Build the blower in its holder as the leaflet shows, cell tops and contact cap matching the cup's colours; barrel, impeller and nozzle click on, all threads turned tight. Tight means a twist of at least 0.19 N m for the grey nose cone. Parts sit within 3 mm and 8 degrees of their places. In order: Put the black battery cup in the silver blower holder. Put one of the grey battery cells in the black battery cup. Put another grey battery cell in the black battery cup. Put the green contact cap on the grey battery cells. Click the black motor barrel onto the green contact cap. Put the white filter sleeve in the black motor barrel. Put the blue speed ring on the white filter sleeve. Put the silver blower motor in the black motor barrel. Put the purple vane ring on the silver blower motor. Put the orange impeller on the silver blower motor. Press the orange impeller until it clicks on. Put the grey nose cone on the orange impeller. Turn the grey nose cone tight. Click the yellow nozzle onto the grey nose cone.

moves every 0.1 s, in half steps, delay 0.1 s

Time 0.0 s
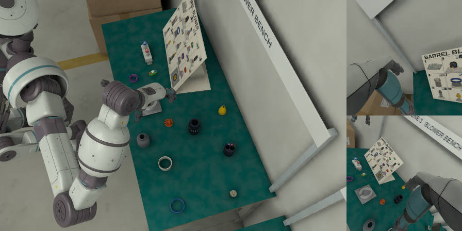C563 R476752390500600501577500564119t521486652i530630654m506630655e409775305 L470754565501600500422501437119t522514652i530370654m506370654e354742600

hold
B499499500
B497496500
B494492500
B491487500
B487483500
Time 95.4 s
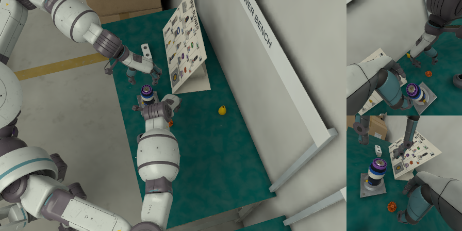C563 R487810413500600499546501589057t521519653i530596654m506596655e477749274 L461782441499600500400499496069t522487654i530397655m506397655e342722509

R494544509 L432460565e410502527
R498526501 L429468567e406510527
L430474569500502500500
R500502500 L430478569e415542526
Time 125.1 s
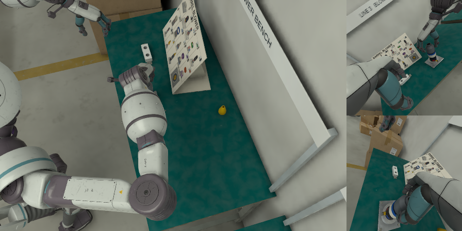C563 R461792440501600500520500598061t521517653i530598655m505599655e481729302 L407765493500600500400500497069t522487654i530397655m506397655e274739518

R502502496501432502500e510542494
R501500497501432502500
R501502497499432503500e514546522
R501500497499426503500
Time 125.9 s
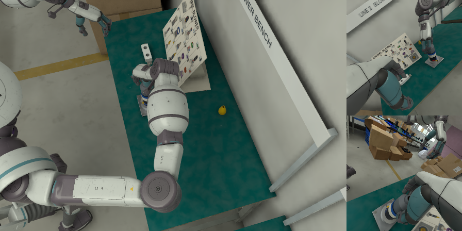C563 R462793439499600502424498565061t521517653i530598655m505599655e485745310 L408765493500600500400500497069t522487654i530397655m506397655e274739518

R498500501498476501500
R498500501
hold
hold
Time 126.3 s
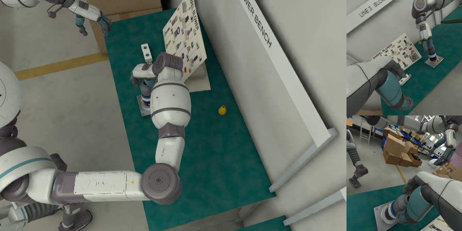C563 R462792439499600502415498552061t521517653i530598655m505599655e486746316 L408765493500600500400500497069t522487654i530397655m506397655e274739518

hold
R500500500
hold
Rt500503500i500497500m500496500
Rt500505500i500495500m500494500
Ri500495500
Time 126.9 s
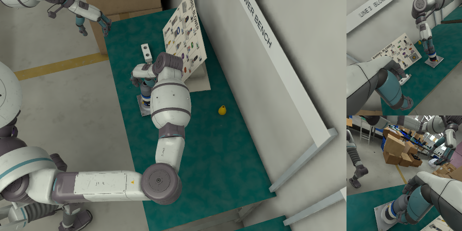C563 R462792439499600501415498553058t521518653i530597655m506597655e486745316 L408765493500600500400500497069t522487654i530397655m506397655e274739518

Rt500500499i500495500m500494500
Rt500499500i500495500m500494500
Ri500495500m500494500
Ri500495500m500494500
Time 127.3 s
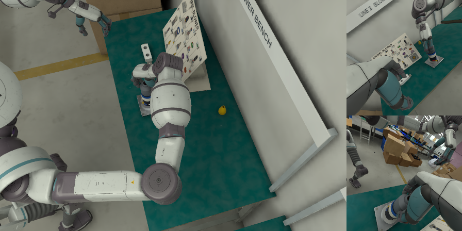C563 R462792439499600501415498553051t521519653i530590655m506589655e486745316 L408765493500600500400500497069t522487654i530397655m506397655e274739518

Ri500494500m500500499
Rt501505500i500498500m500498499
Rt501515498i500494498m500496498
Rt502524496i500488497m501492498
Rt502525495i499485496m501491497
R500500500500512500500t502525495i499484496m501489497
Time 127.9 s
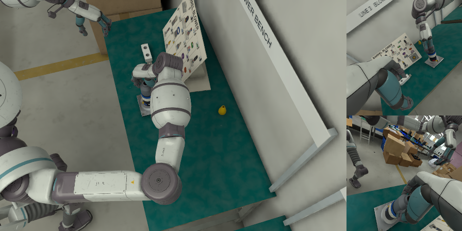C563 R462793439499600501415498553047t521521653i530588655m505588655e486745316 L408765493500600500400500497069t522487654i530397655m506397655e274739518

R498500501500536500500
R498498501500558500500i499483496
R498498501500572500500
R498498501502578499500e486462445
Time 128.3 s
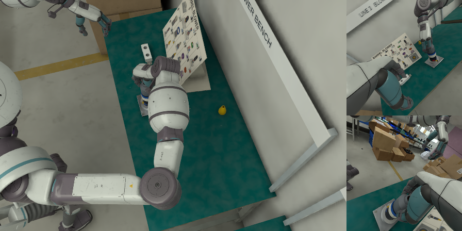C563 R462793439499600501430499571046t522521653i530587655m506587654e485743311 L408765493500600500400500497069t522487654i530397655m506397655e274739518

R497498502502576499500
R498498504502570499500
R499498503502566499500e484452479
R498496504502564499500
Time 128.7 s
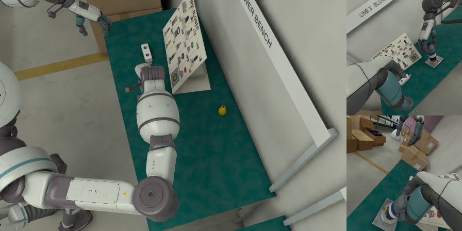C563 R462793440499600500478500597046t522521653i530587655m506587654e482733302 L408765493500600500400500497069t522487654i530397655m506397655e274739518

R498496504502566499500
R498496504502566499500e490462514
R499496503501572497500e506506527
R499498503501576497500e518542543
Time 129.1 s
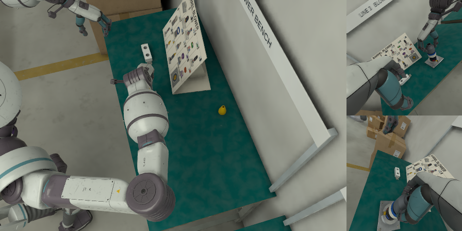C563 R462793440499600501526499597046t522521653i530587655m506587654e479724302 L408765493500600500400500497069t522487654i530397655m506397655e274739518

R502498503499584498500e516530566
R503498505499592498500e506492584
R499496506499596498500
R499496506499598498500e488458610
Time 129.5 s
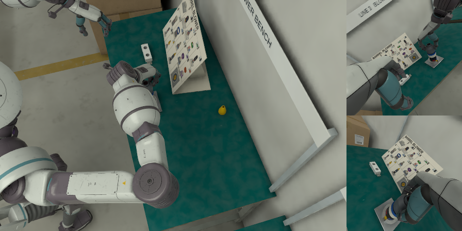C563 R463793440499600501577500564046t521521653i530587655m506587654e482729313 L408765493500600500400500497069t522487654i530397655m506397655e274739518

R502496503498590497500
R501498502496572498500t501525495i500484496e487486591
R500496500496548498500e496504560
hold
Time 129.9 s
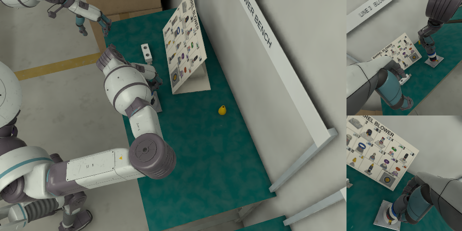C563 R463793441500600501600500506046t521521653i530587655m506587654e480723333 L408765493500600500400500497069t522487654i530397655m506397655e274739518

hold
hold
hold
hold
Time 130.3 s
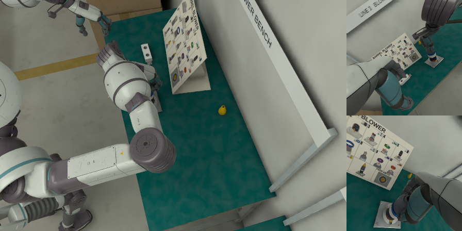C563 R463793441501600500600499497046t521521653i531587655m506587654e480724337 L408765493500600500400500497069t522487654i530397655m506397655e274739518

hold
R499496503
R499496503501502502500
hold
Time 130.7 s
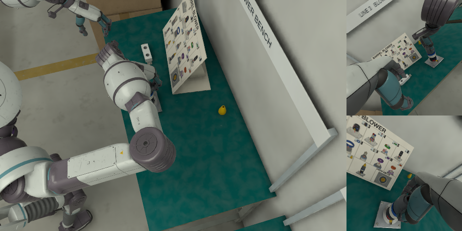C563 R463793441501600499600499497046t521521653i531587655m506587654e480724337 L408765493500600500400500497069t522487654i530397655m506397655e274739518

hold
R499496498500500500500t501519497i499488497m500493498
Rt500507499i500496499m500497499
Rt500499500i500501500m500501500
hold
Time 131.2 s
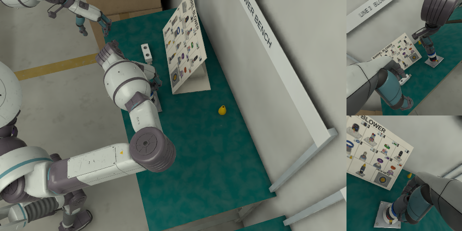C563 R463793441501600499600499496047t521520653i530587655m506587654e480724337 L408765493500600500400500497069t522487654i530397655m506397655e274739518

Ri500501500m500501500
Rt501500500i500501500m500501500
Rt500498500i500503500m500503500
R498500501500496500500t500494500i500509500m500509500
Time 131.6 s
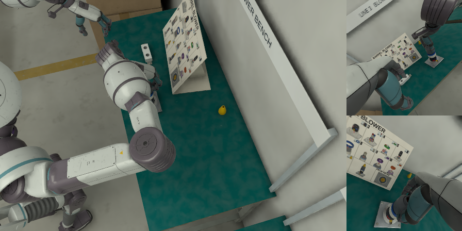C563 R463793441501600500600499496051t521518653i531589655m506589655e480723337 L408765493500600500400500497069t522487654i530397655m506397655e274739518

R498500501500476500500i499509500m500511500e507510474
R498500501500450500500t500498500m501510499
R498502497500426500500t501502500m500503500e514522418
R497500495501412502500t501504500m500499500
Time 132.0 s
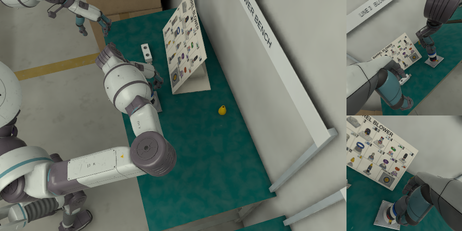C563 R463793442501600499599499515065t521513653i530598655m506600655e481725332 L408765493500600500400500497069t522487654i530397655m506397655e274739518

R497500495501404502500m500497500e512540393
R498500497503404501500
R500502496503408501500e498520411
R500502496502414503500e486482430
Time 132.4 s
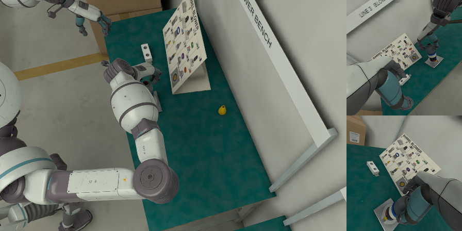C563 R462792441502600499568499573061t522517653i530598655m506599654e483731312 L408765493500600500400500497069t522487654i530397655m506397655e274739518

R500500496502422503500e482464450
R500498496502430503500
R501500497502432503500
R503504498502434503500
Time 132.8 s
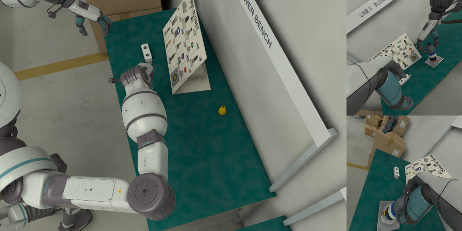C563 R461792440502600500516500599061t522517653i530599655m506599654e480727302 L407765493500600500400500497069t522487654i530397655m506397655e274739518

R505504497501434502500e513546506
R502504496499432503500
R501502497499428503500
R501502497499424503500e517552549
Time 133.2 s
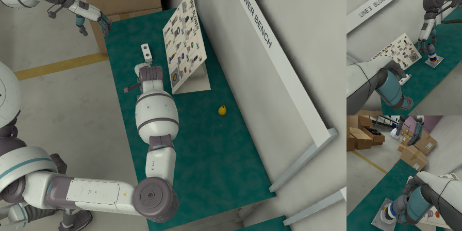C563 R462792440501600501467499594061t522517653i530599655m506599654e483736302 L408765493500600500400500497069t522487654i530397655m506397655e274739518

R502502496497418502500
R503504498497410502500
R502502499498412501500
R500502500498428501500e504520573
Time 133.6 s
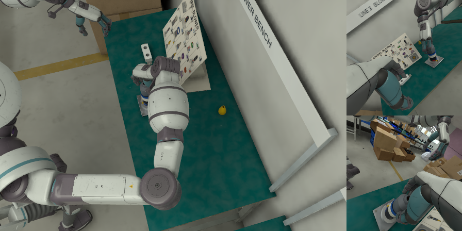C563 R462792439500600502419499558061t522517653i530599655m506599654e486744314 L408765493500600500400500497069t522487654i530397655m506397655e274739518

R500500500497452502500
R502502499496476500500
hold
hold
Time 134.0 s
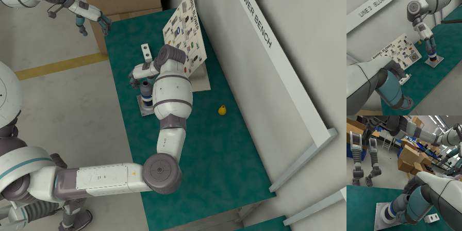C563 R462792439499600501403498524061t522517653i530599655m506599654e486747325 L408765493500600500400500497069t522487654i530397655m506397655e274739518

hold
hold
hold
hold
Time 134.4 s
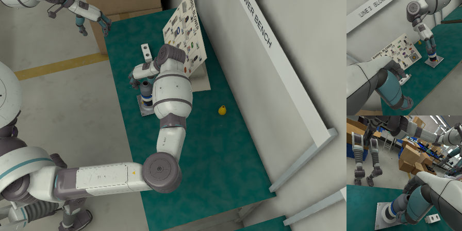C563 R462793439499600501403499524061t522517653i530599655m506599654e486747326 L408765493500600500400500497069t522487654i530397655m506397655e274739518

hold
R499502498
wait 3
Rt500503500i500497500m500497500
Rt500505500i500495500m500495500
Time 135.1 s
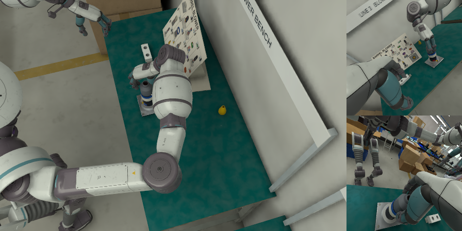C563 R462793438499600500403499524061t522517653i530599655m506599654e486747326 L408765493500600500400500497069t522487654i530397655m506397655e274739518

Ri500495500
Rt499504500i500495500m500495500
Rt499499500i500494500m500495500
Ri500494500m500495500
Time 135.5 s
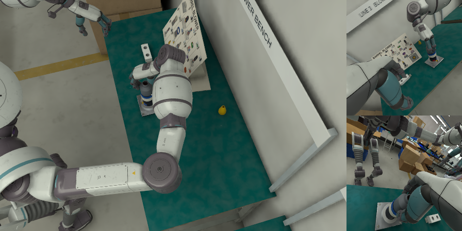C563 R462793438499600500403499524051t522521653i530593655m506593654e486747326 L408765493500600500400500497069t522487654i530397655m506397655e274739518

Rt500500499i500499500m499500500
Rt501511499i500496499m500499500
Rt501521497i500491498m500497499
Rt502525496i500485497m500493498
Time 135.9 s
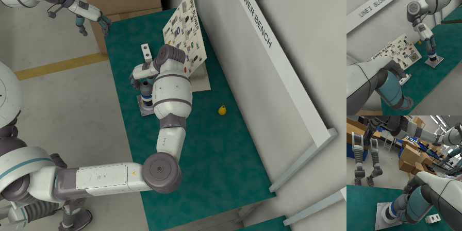C563 R462793438499600500403499524049t522522653i530591655m506591655e486747326 L408765493500600500400500497069t522487654i530397655m506397655e274739518

Rm500492498
R500500500500504500500t502524495i500483496m500490497
R498500501500524500500m501491498
R498500501500550500500i499483496
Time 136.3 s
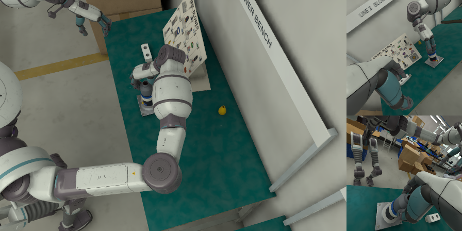C563 R462793439499600500404499527046t521524653i530590655m505590654e486747325 L408765493500600500400500497069t522487654i530397655m506397655e274739518

R498500501502574499500
R498500501503588501500e493480414
R497500502503588501500
R497500502503584501500
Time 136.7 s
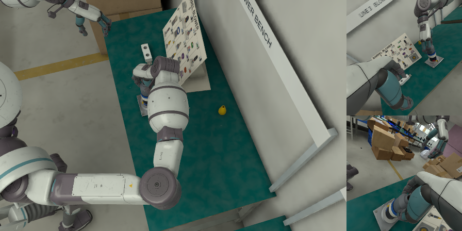C563 R462793439499600500433500574046t521523653i530590655m506590654e485743312 L408765493500600500400500497069t522487654i530397655m506397655e274739518

R498498504503578501500e485460450
R498498504504572500500
R499498503503568498500
R498498504502566499500e485450488
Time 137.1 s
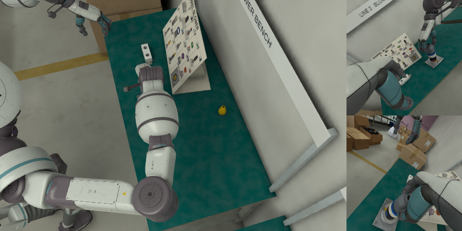C563 R462793440500600500482500598046t521523653i530590655m506590654e482734302 L408765493500600500400500497069t522487654i530397655m506397655e274739518

R498498504502566499500
R500498504502568499500e493472512
R500498504502572499500e508512523
R500498504501576497500e520546539
